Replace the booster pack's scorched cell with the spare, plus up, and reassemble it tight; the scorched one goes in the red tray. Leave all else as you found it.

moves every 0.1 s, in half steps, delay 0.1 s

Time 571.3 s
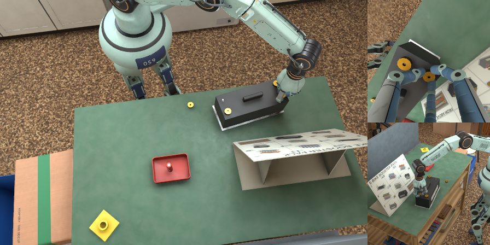C567 R589744384500600500520500402018t500484645i517503645m489514645e518652424

R500498500500574500500i473499487m515479487
R497500500500572500500
R497500500501572498500t501516492i473498485m518479485
R497500500501574498500t501518490i470496482m521478482
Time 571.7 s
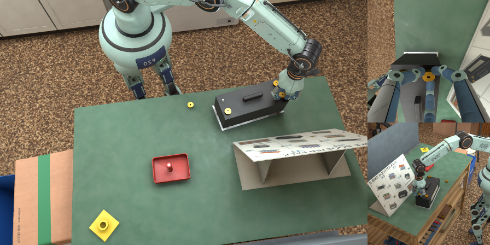C567 R589744384500600500473500404018t500483645i515506646m487512646e518652424

R499500502502572501500t501521488i467494479m524476479
R499498502502572501500t501522487i466494478m524475478
R499498502500570500500t501521488i466495478m524475479
R498498503500552500500t501521488
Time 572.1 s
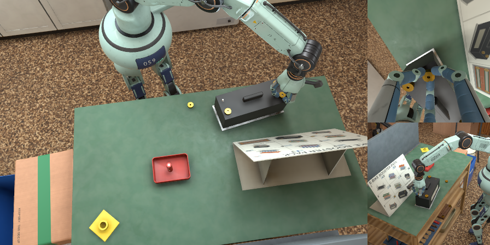C567 R589744383500600500426500433018t500484645i515505645m487512646e518652423

R498498503500534500500
R500500500500492500500t501521488i465496478m523474479
hold
hold
